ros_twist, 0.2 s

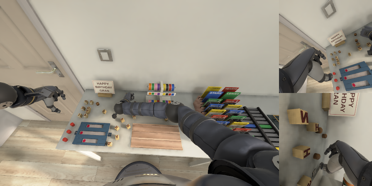R 599 -29 847, 25 -70 -67, 94 34 0, 20, tips 15 22 124, 15 71 125, 6 44 74, -10 40 66, -21 39 60. L 440 320 1106, 0 0 -100, -100 0 0, 38, tips 15 -10 124, 15 -83 125, 6 -43 74, -10 -41 66, -22 -40 59. Base. Camera 126 -10 1507, 63 -8 -77, -13 -99 0

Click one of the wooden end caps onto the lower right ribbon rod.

right_twist: {linear: {x: 0.006, y: 0.000, z: -0.066}, angular: {x: 0.00, y: 0.00, z: 0.00}}
right_gripper: {position: 0.020}
right_thumb: {thumb_x: 0.000, thumb_y: 0.000, thumb_z: 0.000}
right_index: {index_x: 0.000, index_y: 0.000, index_z: 0.000}
right_middle: {middle_x: 0.000, middle_y: 0.000, middle_z: 0.000}
right_ring: {ring_x: 0.000, ring_y: 0.000, ring_z: 0.000}
right_little: {little_x: 0.000, little_y: 0.000, little_z: 0.000}
left_twist: {linear: {x: 0.000, y: 0.000, z: 0.000}, angular: {x: 0.00, y: 0.00, z: 0.00}}
left_gripper: {position: 0.038}
left_thumb: {thumb_x: 0.000, thumb_y: 0.000, thumb_z: 0.000}
left_index: {index_x: 0.000, index_y: 0.000, index_z: 0.000}
left_middle: {middle_x: 0.000, middle_y: 0.000, middle_z: 0.000}
left_ring: {ring_x: 0.000, ring_y: 0.000, ring_z: 0.000}
left_little: {little_x: 0.000, little_y: 0.000, little_z: 0.000}
cmd_vel: {linear: {x: 0.000, y: 0.000}, angular: {z: 0.00}}
